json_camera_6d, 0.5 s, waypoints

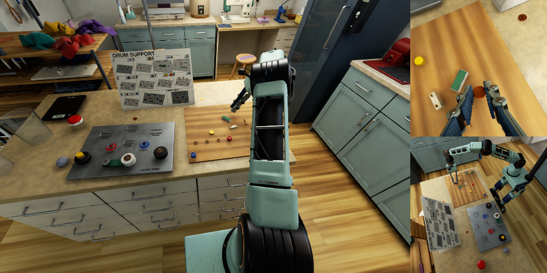R 155 -157 870, -47 58 66, 1 -75 66, 23. Base. Camera 611, 0 -67 -75
{"arm": {"position": [0.155, -0.157, 0.870], "rotation": [-0.881, -0.317, -0.351, 0.005, -0.749, 0.663], "gripper": 0.023}, "base": [0.000, 0.000, 0.000]}

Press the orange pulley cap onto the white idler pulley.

{"arm": {"position": [-0.004, -0.094, 0.776], "rotation": [-0.883, -0.314, -0.348, 0.003, -0.746, 0.666], "gripper": 0.015}, "base": [0.000, 0.000, 0.000]}
